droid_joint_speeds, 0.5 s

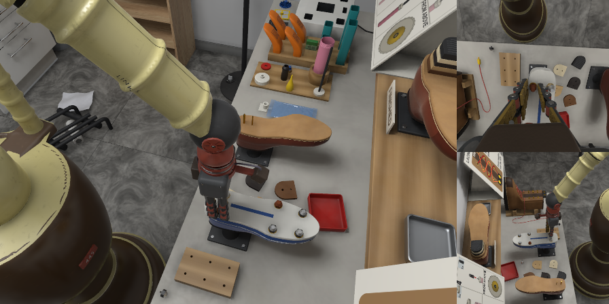R joints -22 8 32 104 0 36 -169, 486 186 189, 1 0 -100, -20 98 0, 22. Torso joints 259. Camera 634 -109 854, -23 54 -81, 92 39 -1

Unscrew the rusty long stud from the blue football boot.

[0.00, 0.00, 0.00, 0.00, -0.01, 0.01, 0.60, 0.82, 0.000]
